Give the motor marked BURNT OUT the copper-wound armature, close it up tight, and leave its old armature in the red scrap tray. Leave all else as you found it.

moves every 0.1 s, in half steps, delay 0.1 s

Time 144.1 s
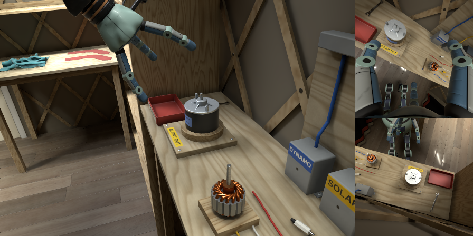C529 R488543388561577519529500404142t500418647i571541647m429541647e396480308

hold
B501502498
B503507491
B506514483
B510521475
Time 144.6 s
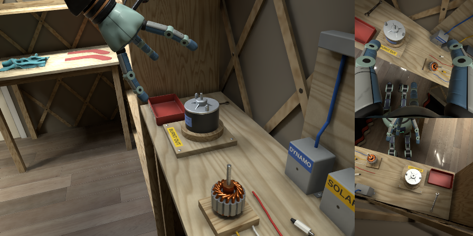C529 R490543388562577517527500404142t500418647i571541647m429541647e396480311

B513526469
B515530464
B516532460
B516533459
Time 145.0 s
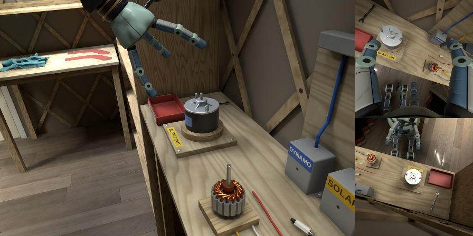C529 R496543392563577511517500401142t500418647i571541647m429541647e394480325

B515533459
B514531462
B513526467
B511521474
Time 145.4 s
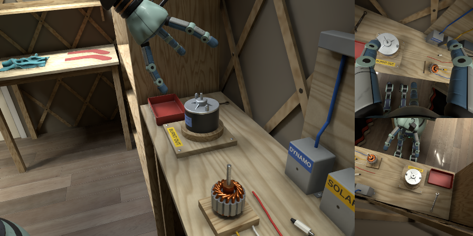C529 R503543395564577503505500400142t500418647i571541647m429541647e394480340

B508516481
B504509489
hold
hold
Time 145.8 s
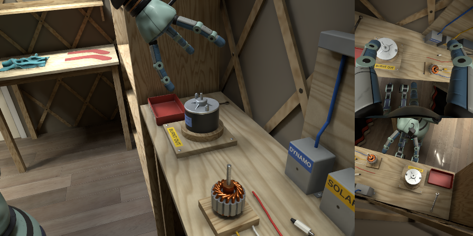C529 R506543396564577501501500400142t500418647i571541647m429541647e395480346

hold
hold
hold
hold
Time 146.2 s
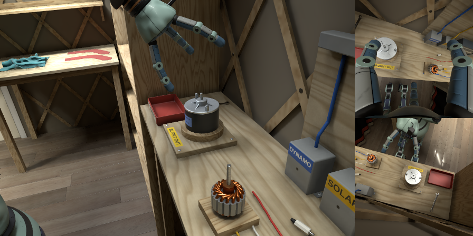C529 R506543396564577501502500400142t500418647i571541647m429541647e395480345

R495512510504498502500t500503500i497498500m503498500
R489528521510494505500t500512500i490494500m510494500
R482544533518490507500i490494500m510494500
R477554541523488510500t500510499i491495499m509495499
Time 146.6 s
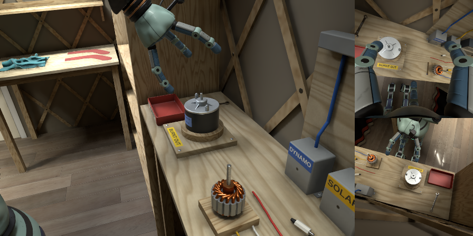C529 R504547399562578506504505400132t500426647i564537647m436537647e395480345

R475558544527490510500t500507499i491495499m509495499
R475558542528492508500t500506500i490495500m510495500
R478550533526496506500t500505500i489494500m511494500
R482536523522498503500t500506500i489494500m511494500
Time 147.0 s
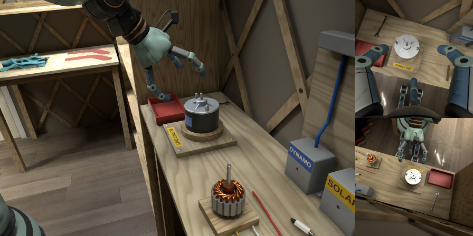C529 R498560409556578527510527404105t500436646i551530647m449530647e395480346

R491520511t500507500i490494500m510494500
R498506504504500500500t500508500i490494500m510494500
Rt500509500i491494500m509494500
Rt500509500i496497500m504497500
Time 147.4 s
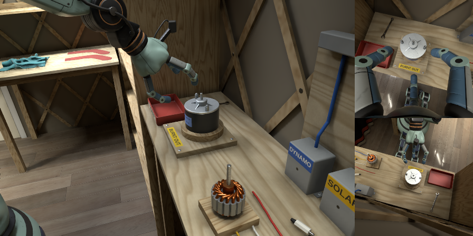C529 R497563411556577532510532406081t500445646i539523647m461523647e395480346

Rt500509500i496498500m504498500
Rt500511500
Rt500508499i487493497m513493497
Rt500504500i499499500m501499500
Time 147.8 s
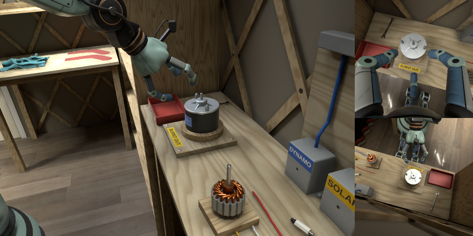C529 R497563411556577532510532406065t500458646i534520646m466520646e395480346

R500498500500500502500t500508499i490494498m510494498
R502492500499502508500t500504500i498499501m502499501
R508486501499506516500t500511501i491495501m509495501
R526486500496510528500t500510501i492495501m508495501
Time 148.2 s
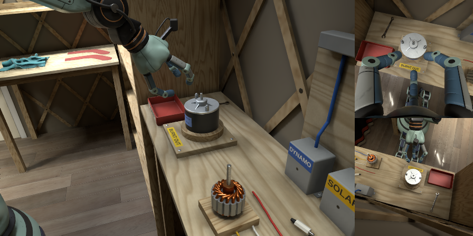C529 R497561411552580531506532405050t500464646i527516646m473516646e397480347

R542492499494512538500t500511501i491495501m509495501
R552502499493514544500t500512500i496497500m504498500
R554512499491516546500t500506500i495497500m505497500
R550524499489518545500t500506500
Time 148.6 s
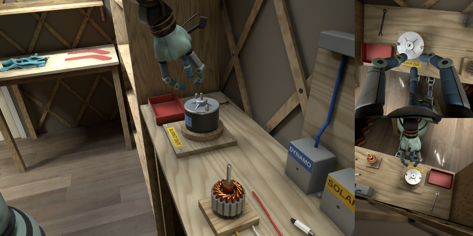C529 R507562410527594522486526404028t500478647i519511647m480511647e414484358

R542534501489516541500t500511495i485492493m515491493
R532536500490514535500t500502499i498499499m502499499
R524532500490512527500i501501501m499501501
R516530499493508518500t500496502
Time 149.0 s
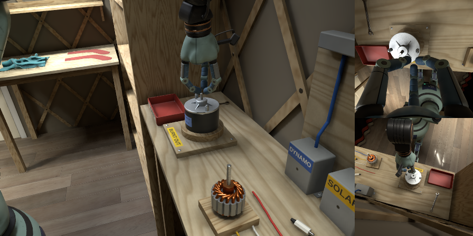C529 R514569410502599512470512405016t500483645i513508645m487508645e434494366

R510528499495506512500
R506528500t500500501
R502528500
R500526500
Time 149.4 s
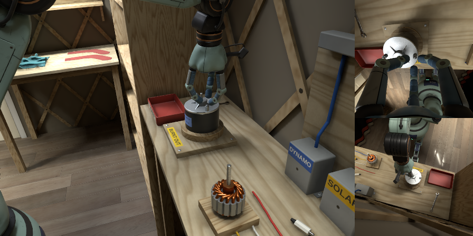C529 R515576410497599510467509406021t500481647i516509647m484509647e439497368

R500524500
R500516500
hold
hold
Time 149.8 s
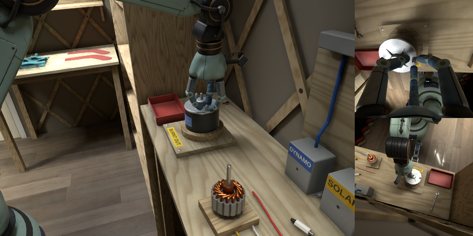C529 R515579410497599510467509406021t500481647i516509647m484509647e439498368

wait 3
R500502500
R500504500
R500504500
R500504500
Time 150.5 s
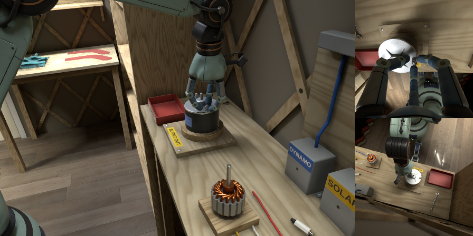C529 R515580410497599510467509406021t500481647i516509647m484509647e439498368

hold
R500502500
R500504500
hold
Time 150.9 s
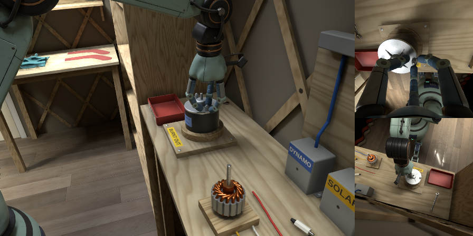C529 R515580410497599510467509406021t500481647i516509647m484509647e439498369

R500504500
hold
R500500500
hold
Rm499500500
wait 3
R500498500t500505500i496498500m504498500
R500496500i496497500
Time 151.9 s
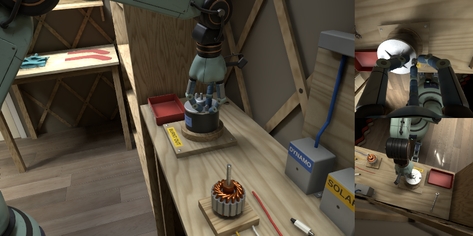C529 R515580410497599510467509406021t500482647i516509647m484509646e439498369

Rt500505500i496497500m504498500
Rt500505500i495497500m504498500
Rt500505500i495497500m504498500
Rt500500499i499500500m504498500
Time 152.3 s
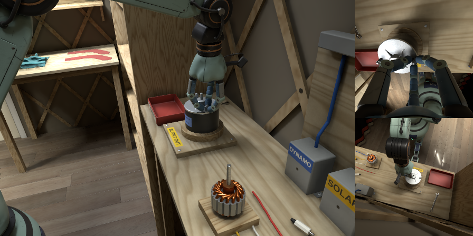C529 R515580410497599510467509406010t500487647i511506647m489507647e439498368

Rm504497500
Rt500506498i494496497m504498498
Rt500511496i489493494m508496495
Rt500511496i488492493m509495494
hold
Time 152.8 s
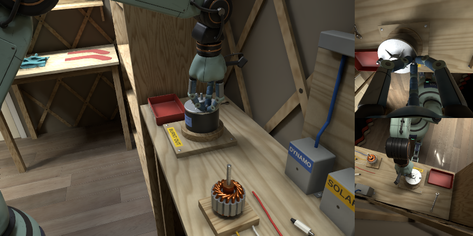C529 R515580410497599510467509406007t500488647i510506647m491505647e439498368

R500500500
hold
Ri490492494
hold
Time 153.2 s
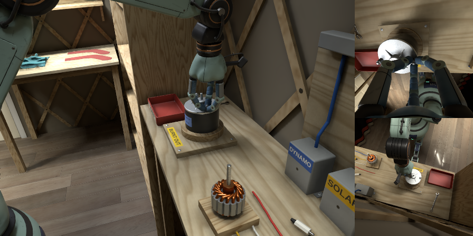C529 R515580410497599510467509406006t500489647i510506647m491505646e439498369

hold
R500498500500452496500
R500498500503404490500
R500498500505384486500
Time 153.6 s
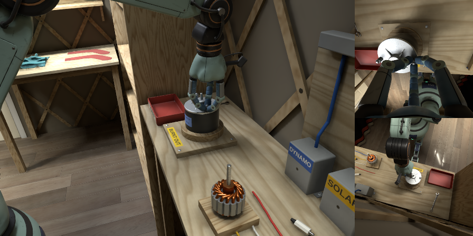C529 R515580410497599510491509401006t500489647i510506647m491505646e439498369

R498498498505384486500t500510495i487492492m510493493
R500498498503386488500t500511494i486491491m511492492
R500498500503386488500t500512494i485491491
R500498500505384488500
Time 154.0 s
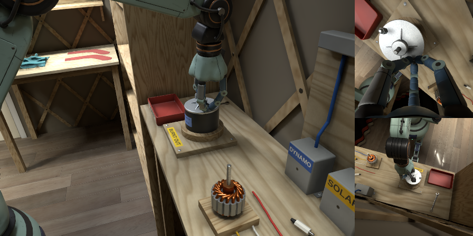C529 R515580409497599510562510422005t500489647i510505647m492505646e439498369

R500498500505382486500
R500498500505386486500
R500498500503386488500
R500498500503384488500
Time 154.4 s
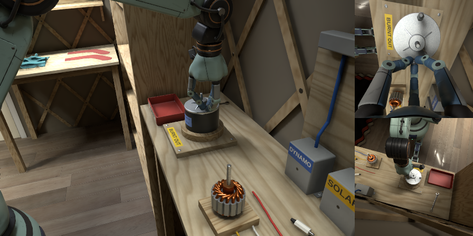C529 R515580409497599510600502508005t500490647i510505647m492506645e439498369

R500498500505384486500
R500498500505386486500
R500498500503384488500
R500498500503384488500
